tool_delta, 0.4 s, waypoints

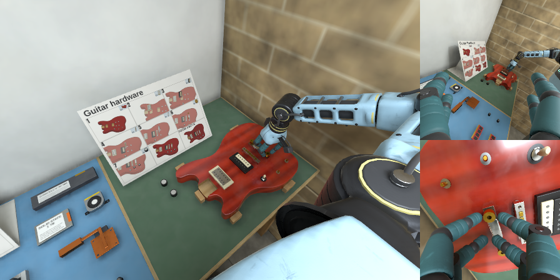R 214 583 463, -5 99 11, -93 0 -36, 21, tips 18 -19 131, 19 18 131, -19 10 128, -19 -11 128. L -471 303 -61, 51 14 85, 82 -37 -44, 112, tips 19 66 131, 19 -66 131, -19 -66 131, -19 66 131. Base. Head -38 49. Camera 662, 0 75 66, 100 0 0

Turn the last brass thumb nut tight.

R510516499485500372501t500500500i500500500m500508502r500493502 L500500500500500500500 B500500500
